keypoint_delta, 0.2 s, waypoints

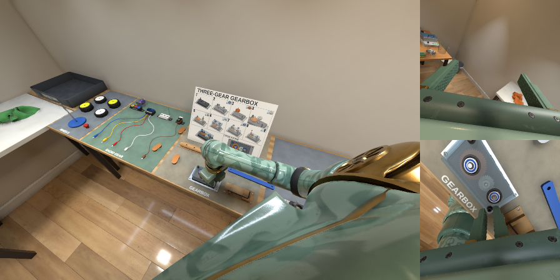R 16 579 274, 0 100 -1, 73 1 68, 13. L -637 30 -252, -97 7 -22, -23 -29 93, 110. Base. Head -31 48. Camera 640, 0 75 66, 100 0 0

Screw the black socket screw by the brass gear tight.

R502500500503501496494501504 L500500500 B500500500 E501500
